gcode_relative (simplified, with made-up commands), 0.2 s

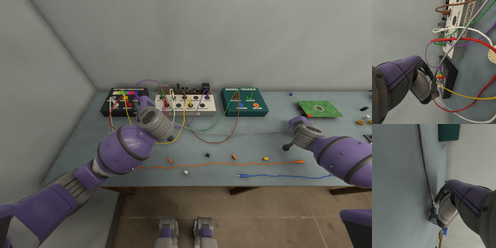R 476 -571 803, 5 -79 -61, 100 6 0, 3, tips 17 33 107, 18 58 108, 6 43 74, -10 40 66. L 480 201 930, 20 77 -61, -98 16 -12, 1, tips 17 -35 106, 19 -57 108, 6 -45 63, -10 -43 57. Base. Head 0 55. Camera 150 1 1325, 57 0 -82, 0 -100 0

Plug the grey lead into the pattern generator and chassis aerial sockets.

T1 G91 G1 X0.0 Y0.0 Z0.0 A0.0 B0.0 C0.0 S0.0
T1 M100 (thumb) 0.9 7.9 -3.1
T1 M100 (index) 0.8 -6.5 -3.7
T1 M100 (middle) 0.1 -0.3 -3.0
T1 M100 (ring) 0.0 0.1 -2.8
T2 G91 G1 X0.0 Y0.0 Z0.0 A0.0 B0.0 C0.0 S0.3
